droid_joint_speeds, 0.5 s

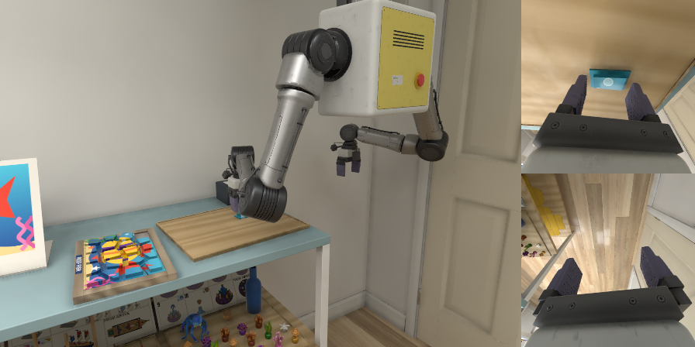R joints -8 38 -7 118 37 -101 22, 338 -356 940, 0 0 -100, 0 -100 0, 94. L joints 0 22 -23 115 21 -105 20, 354 213 907, 0 0 -100, -18 -98 0, 63. Torso joints 520. Base. Camera -565 893 1287, 75 -62 -23, -64 -77 -2

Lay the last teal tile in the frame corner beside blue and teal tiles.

[0.00, 0.00, 0.00, 0.00, 0.00, 0.00, 0.00, 0.00, -0.02, -0.01, -0.02, -0.10, -0.03, 0.12, -0.02, 0.33, 0.000, 0.000, 0.000, 0.000]
